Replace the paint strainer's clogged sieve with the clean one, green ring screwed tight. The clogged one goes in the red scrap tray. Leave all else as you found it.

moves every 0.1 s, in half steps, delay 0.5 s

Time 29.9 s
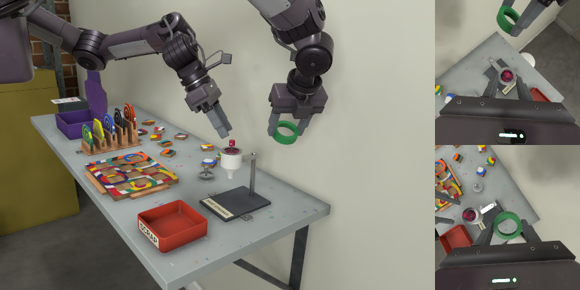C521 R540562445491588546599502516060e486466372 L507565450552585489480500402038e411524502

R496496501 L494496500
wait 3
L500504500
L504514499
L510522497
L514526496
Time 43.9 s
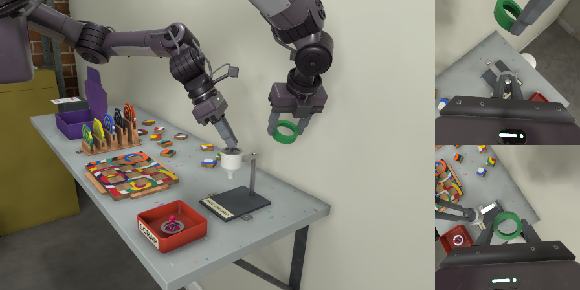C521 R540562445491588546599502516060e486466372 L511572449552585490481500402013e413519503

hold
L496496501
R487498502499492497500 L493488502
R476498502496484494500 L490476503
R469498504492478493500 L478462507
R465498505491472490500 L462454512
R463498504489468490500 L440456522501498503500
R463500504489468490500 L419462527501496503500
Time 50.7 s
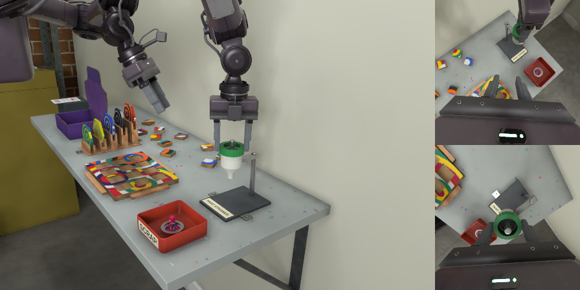C521 R510575449501600500599499483060e486463391 L467555465550587493487500401036e400506533

R491498497500604500500e500502506
R491498497500604500500e501502504
R490498499500604500500e502506507
R490498499500604500500e502506507
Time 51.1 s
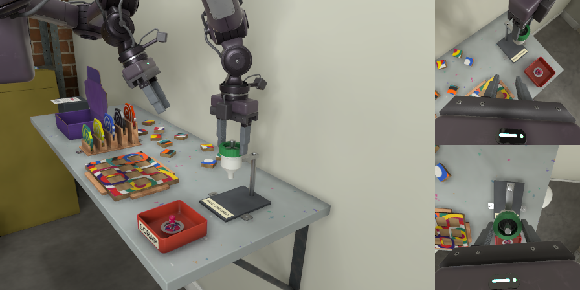C521 R510575449500600500565500424060e486463391 L467555465550587493487500401036e400506533

R490498499500604500500e500502506
R491498501500604500500e500502506
R491498501500604500500e501502504
R491498501500604500500e500500506
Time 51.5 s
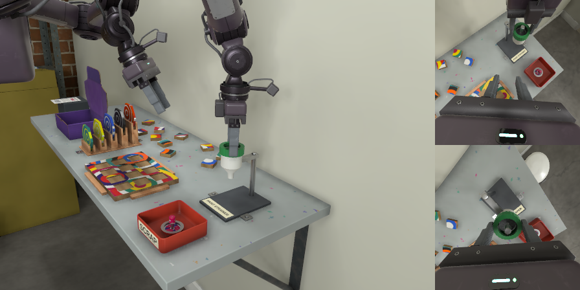C521 R510576449500600499492500400060e486463391 L467555465550587493487500401036e400506533

R491498501500604500500e500502506
R492498504500604500500e501504504
R492498504500604500500e502506507
R492500504500604500500e502504507
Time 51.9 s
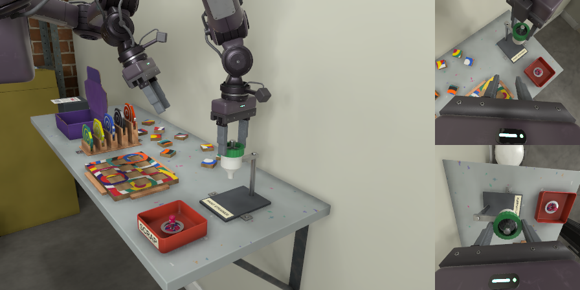C521 R510576449500600499423499436060e486463391 L467555464550587493487500401036e400506533

R494500504500604500500e500500506
R494500504500602500510e500502506
R495500502500592500500e501504504
R495500502500576500500e501502504
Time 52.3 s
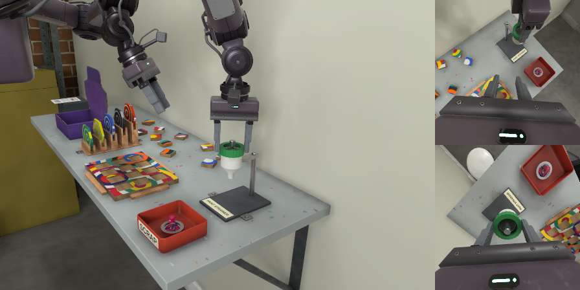C521 R510576449499600500400499509060e486463391 L467555464550587493487500401036e400506533

R497498503501544498500
hold
R496498499500502500500
hold
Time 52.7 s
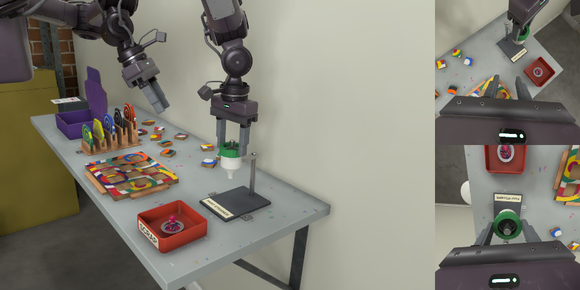C521 R510576449499600500436499577060e486463391 L467555464550586493487500401036e400506533

hold
hold
R497498501500468500500e500500506
R497498501500434500500e500500506
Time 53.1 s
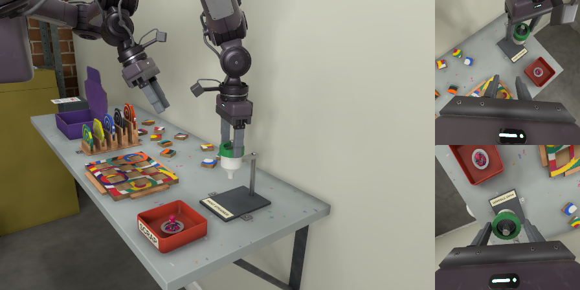C521 R509576449500600501467499594070e486463391 L467555465550586493487500401036e400506533

R497496501500414500500e500502506
R496498499500402500500e501502504
R496498499501396498500e501502504
R496498499501396498500e502506507
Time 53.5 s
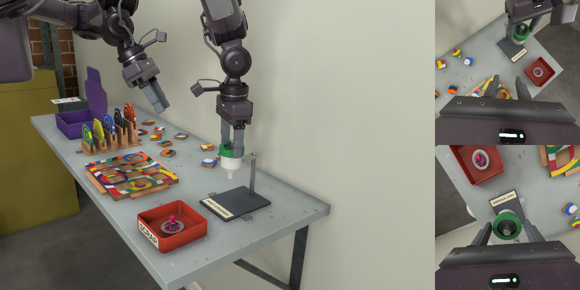C521 R509576449500600501467499595070e486463391 L467555464550586493487500401036e400506533

R498498499500396500500e502506507
R498498499500396500500e501504509
R496498499500396500500e499500508
R496496499501396498500e500502506
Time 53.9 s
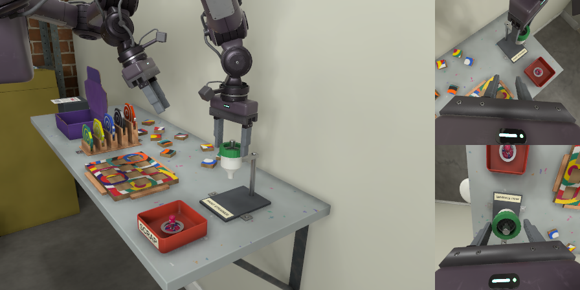C521 R509576449499600501419499559070e486463391 L467555465550587493487500401036e400506533

R498496499501396498500e501502504
R498498499501396498500e502504507
R496498499500396500500e501504509
R496498501500396500500e500502506
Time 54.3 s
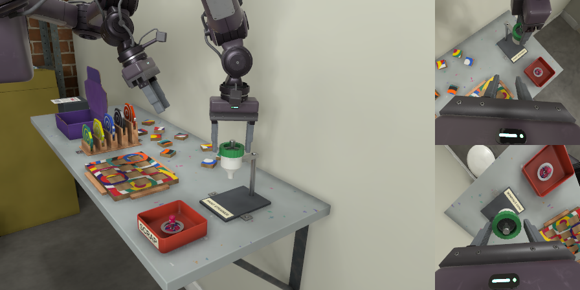C521 R509576449499600500401499484070e486463391 L467555464550586493487500401036e400506533

R497498501501396498500e500504506
R498498499501394498500e501502504
R498498499499394497500e502504507
R497498501499396497500e502506507
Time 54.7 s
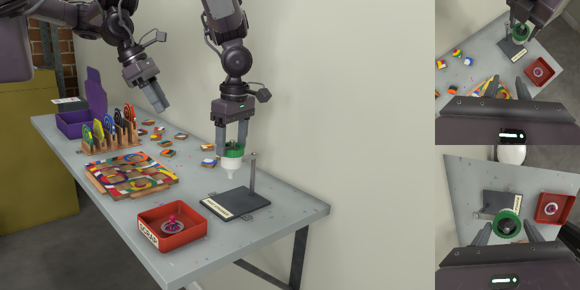C521 R509576449499600500450500413070e486463391 L467555464550586493487500401036e400506533

R497498501500396500500e500502506
R498498499500396500500e500502506
R497498501500396500500e501502504
R496498501500396500500e502506507
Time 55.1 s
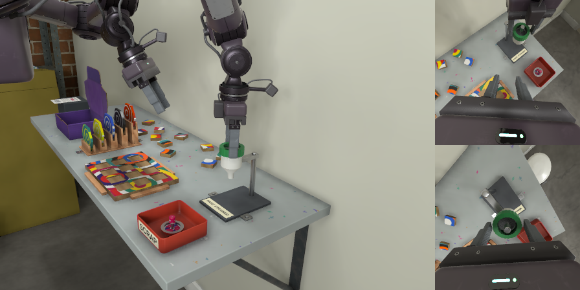C521 R510576449500600500517500401070e486463391 L467555465550587493487500401036e400506533

R497498501500396500500e502506507
R497500501500396500500e501502504
R497498501500396500500e500502506
R497498501501396498500e500502506
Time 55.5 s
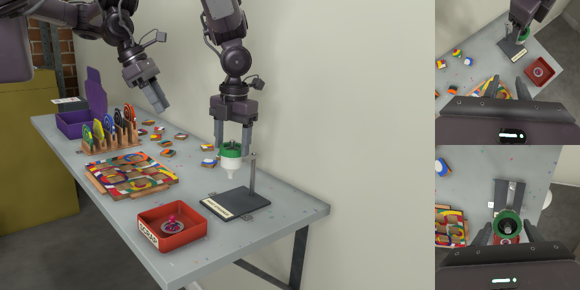C521 R510576449501600500582500443070e486463391 L467555464550587493487500401036e400506533

R497498501501396498500e501502504
R496498499498398499484e502504507
R498498499498408499500e502506507
R497498501500424500500
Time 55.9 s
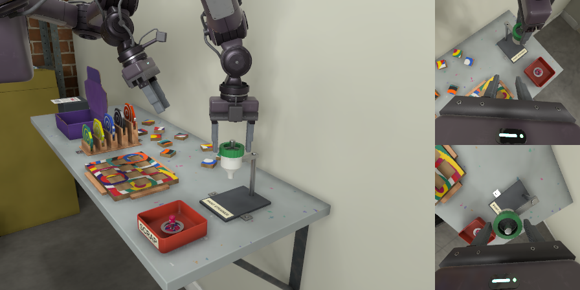C521 R510576449500600500596500527070e486463391 L467555464550586493487500401036e400506533

R497498501500456500500e500502506
R497498501500484500500
hold
hold
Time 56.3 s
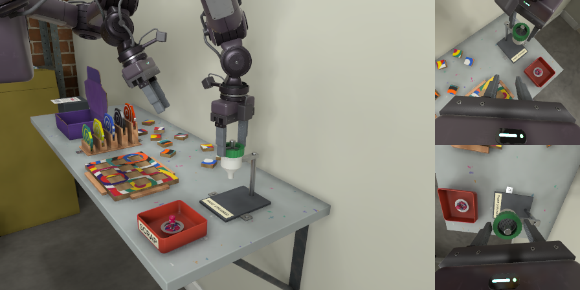C521 R510576449501600500557499582070e486463391 L467555464550586493487500401036e400506533

hold
R497498501500532500500
R497498501500566500500e501504504
R496498501500588500500e500500506
